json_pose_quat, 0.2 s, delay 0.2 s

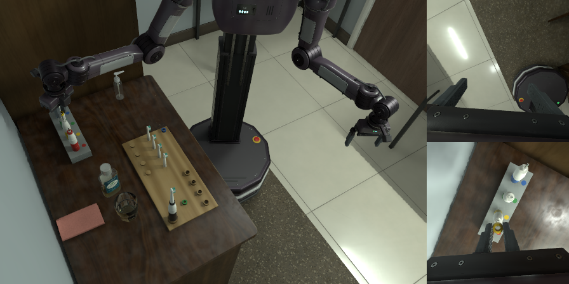R 305 -677 185, -7 -12 -99, -86 51 0, 18. L 375 457 106, 0 0 -100, 0 -100 0, 110. Base. Camera 1217 -239 1256, -59 8 -80, 4 100 7
{"right": {"position": [0.305, -0.677, 0.185], "rotation": [0.062, 0.494, -0.866, 0.035], "gripper": 0.018}, "left": {"position": [0.375, 0.457, 0.106], "rotation": [0.000, -1.000, 0.000, 0.001], "gripper": 0.110}, "base": [0.000, 0.000, 0.000]}

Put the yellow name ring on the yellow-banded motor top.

{"right": {"position": [0.305, -0.677, 0.166], "gripper": 0.008}}
